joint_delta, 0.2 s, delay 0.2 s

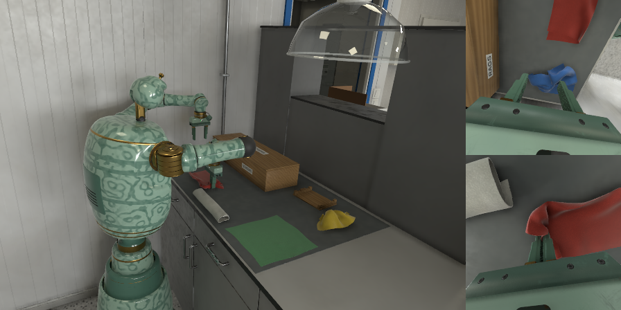R joints 103 19 -110 104 -113 82 -107, 433 -41 916, 1 3 -100, 22 97 3, 2. L joints 119 37 -105 82 -109 109 -95, 552 236 1082, 1 0 -100, -98 22 -1, 60. Torso joints 317. Base. Camera -532 -1219 1644, 64 69 -34, 74 -67 5

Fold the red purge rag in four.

R514506502507510512493498 L501500500501500500501500 B500500500
